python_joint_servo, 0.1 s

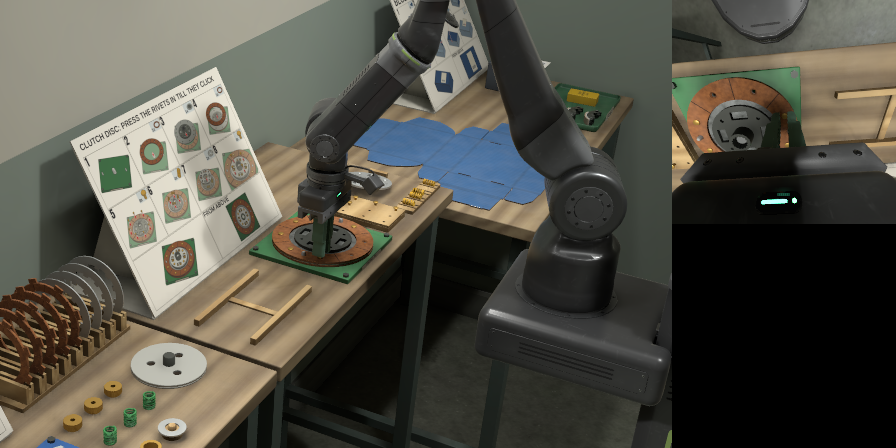R joints -19 40 104 0 36 20, 469 76 40, 0 0 -100, 1 100 0, 10. Torso joints 490. Base. Camera -200 1625 939, 34 -82 -45, -91 -42 7
arm.servo_j([-0.340, 0.691, 1.815, 0.004, 0.632, 0.349])
arm.gripper.move(0.010)
torso.move(0.490)
base.move(0.000, 0.000, 0.000)

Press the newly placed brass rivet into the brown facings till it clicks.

arm.gripper.move(0.000)
